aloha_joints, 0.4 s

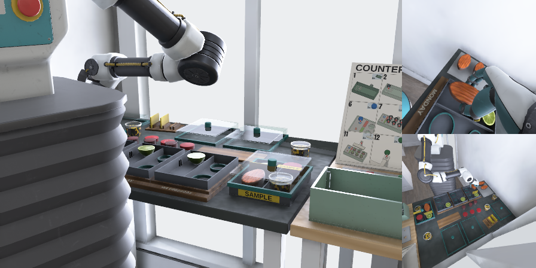R joints -22 51 120 53 -50 3, 355 -324 87, -5 15 -99, 94 34 0, 42, tips 15 18 125, 24 75 126, 6 75 126, -10 40 64, -21 39 58. Torso joints 392. Base. Camera -776 232 439, 71 -64 -28, -67 -74 -2
[-0.379, 0.895, 2.089, 0.932, -0.872, 0.050, 0.43, 0.015, 0.018, 0.125, 0.024, 0.075, 0.126, 0.006, 0.075, 0.126, -0.010, 0.040, 0.064, -0.021, 0.039, 0.058, 0.392, 0.000, 0.000, 0.000]

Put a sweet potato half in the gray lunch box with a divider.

[-0.346, 0.778, 2.026, 0.898, -0.906, -0.041, 0.28, 0.015, 0.021, 0.124, 0.024, 0.074, 0.125, 0.006, 0.073, 0.125, -0.010, 0.040, 0.064, -0.021, 0.039, 0.059, 0.392, 0.000, 0.000, 0.000]
